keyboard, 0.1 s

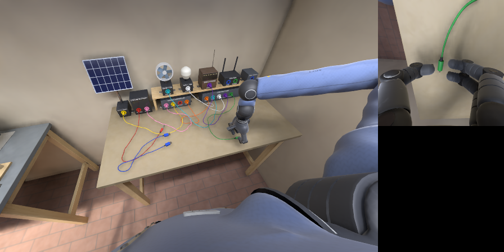R 310 665 486, 16 98 12, -30 -6 95, 26, tips 0 -25 159, 15 24 160, -15 23 160. Base. Head -15 49. Camera 1546, 0 76 65, 100 0 0

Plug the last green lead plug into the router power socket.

> f7 w2 e1 x7 thumb 0 1 0
